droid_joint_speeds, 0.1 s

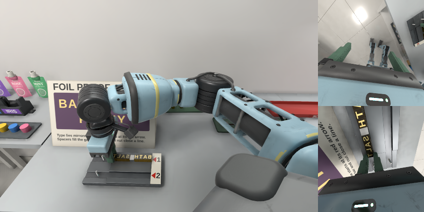R joints 113 30 -83 101 84 -94 -158, 508 -116 838, 0 1 -100, -75 66 1, 16. L joints 157 48 -85 115 126 -107 74, 380 209 1106, -1 0 -100, 0 -100 0, 110. Torso joints 335. Base. Head -40 38. Camera 203 -56 1249, 60 -51 -61, -64 -76 0

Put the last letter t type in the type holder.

[0.00, 0.00, 0.00, 0.00, 0.00, 0.00, 0.00, 1.00, 0.00, 0.00, 0.00, 0.00, 0.00, 0.00, 0.00, 0.00, 0.000, 0.000, 0.000, 0.00, 0.00, 0.00]
